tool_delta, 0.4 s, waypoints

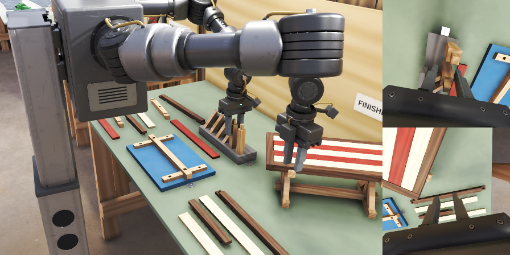R 262 510 798, 0 100 0, 49 0 -87, 28. L 155 610 1164, 0 100 -1, -87 -1 -50, 36. Base. Camera 714, 0 46 89, 100 -1 0

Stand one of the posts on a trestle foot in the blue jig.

R500500500500500500500 L500500519500500500500 B500500500
